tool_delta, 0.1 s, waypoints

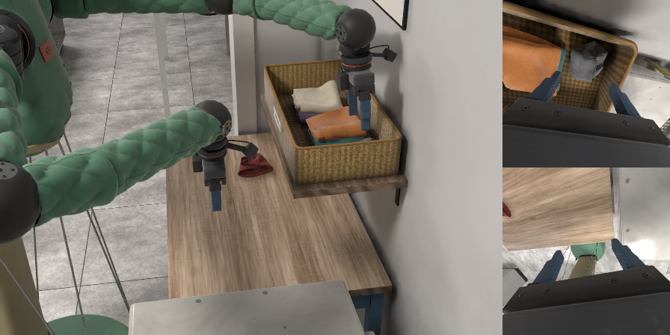R -110 779 1192, -3 97 25, 12 25 -96, 90. L 231 659 1301, 8 99 -9, 14 -11 -98, 90. Base. Camera 1871, -2 52 86, 100 3 0

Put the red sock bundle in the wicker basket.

R500500500500500500500 L491497478500500500500 B500500500
